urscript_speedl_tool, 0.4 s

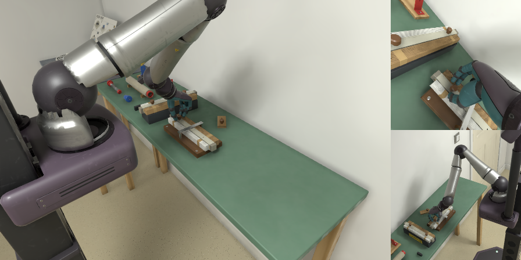R -91 529 898, 0 100 -1, 60 1 80, 25, tips 15 26 124, 24 66 125, 7 67 125, -10 40 66, -21 39 59. Base. Camera 594, -3 56 83, 100 5 0

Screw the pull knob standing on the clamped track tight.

speedl(in_tool([0.000, -0.001, -0.001, -0.02, 0.01, -1.96]), a=5)
rq_move(187)
set_thumb([0.000, 0.000, 0.000])
set_index([0.000, 0.000, 0.000])
set_middle([0.000, 0.000, 0.000])
set_ring([0.000, 0.000, 0.000])
set_little([0.000, 0.000, 0.000])
set_base([0.000, 0.000, 0.000])
